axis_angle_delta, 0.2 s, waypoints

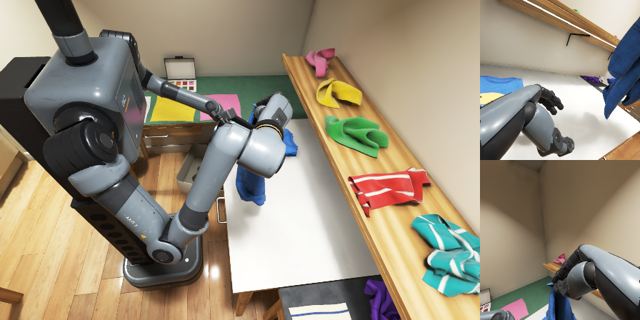R 469 -100 1349, -14 80 -58, 79 44 42, 0, tips 14 40 124, 24 50 125, 6 53 125, -13 48 121. L 448 130 923, -12 -80 -59, -99 15 0, 57, tips 17 -10 123, 27 -83 124, 6 -83 125, -16 -84 121. Base. Camera 328 -573 1721, 13 63 -77, 99 -14 5

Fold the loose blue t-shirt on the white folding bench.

right position: 0.0 0.0 0.0; thumb: 0.9 3.9 -2.1; index: -0.2 -2.2 -1.1; middle: 0.0 -1.3 -0.7; ring: 0.0 0.0 0.0
left position: -0.1 -2.6 -0.6; rotation: -0.90 0.15 0.41 3.6; gripper: 5.6; thumb: 0.0 0.0 0.0; index: 0.0 0.0 0.0; middle: 0.0 0.0 0.0; ring: 0.0 0.0 0.0
base: 0.0 0.0 0.0
